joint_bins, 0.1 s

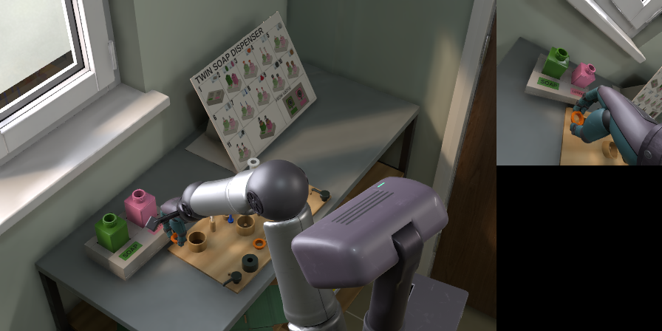R joints 23 23 -4 109 -7 11 11, 518 -225 103, -1 0 -100, 86 -52 0, 23, tips 15 28 124, 24 64 126, 6 67 125, -10 43 56, -22 41 51. Torso joints 606. Base. Camera -155 716 1354, 34 -66 -67, -89 -45 -1

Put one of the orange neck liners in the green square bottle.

129 132 135 113 129 138 122 22 128 128 128 128 128 128 128 128 128 128 128 128 128 128 128 128 128 128 128
